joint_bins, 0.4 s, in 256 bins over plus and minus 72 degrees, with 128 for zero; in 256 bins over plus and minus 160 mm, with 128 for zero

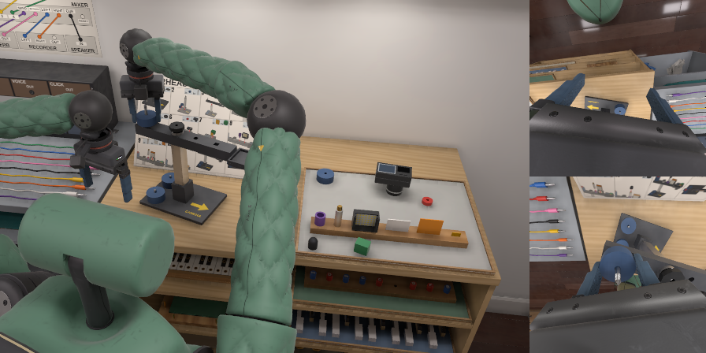R joints 125 -13 -101 66 -51 87 43, 671 396 267, 0 1 -100, 52 -85 -1, 55. L joints 139 72 -100 141 129 -101 72, 393 300 237, 0 0 -100, 0 100 0, 110. Torso joints 472. Base. Camera -276 -446 966, 72 36 -59, 45 -89 2

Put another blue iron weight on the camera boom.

127 128 128 129 128 127 128 104 128 128 128 128 128 128 128 255 128 128 128 128
